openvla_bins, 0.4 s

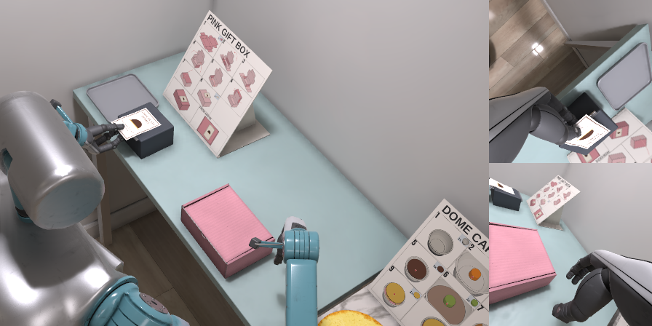R 86 197 1445, -23 57 79, 33 -72 62, 50, tips 15 14 125, 21 80 125, 4 79 125. L -338 -90 1696, 77 -39 51, 14 -67 -73, 0, tips 15 -40 125, 21 -50 126, 4 -52 125. Base. Camera 1319, 11 -66 -74

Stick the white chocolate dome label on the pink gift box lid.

128 128 128 128 128 128 134 128 128 128 128 128 128 128 128 128 123 115 104 118 120 134 0 128 127 127 128 130 128 128 129 128 128 128 128
